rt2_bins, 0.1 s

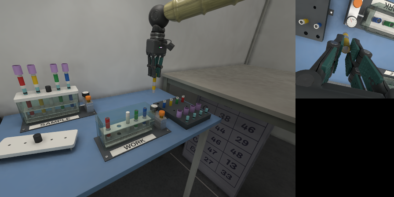R 775 -171 1101, 1 0 -100, -2 100 0, 15. Camera 272 218 1244, 74 -53 -40, -56 -83 6

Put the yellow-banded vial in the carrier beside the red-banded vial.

0 122 147 131 128 128 128 234
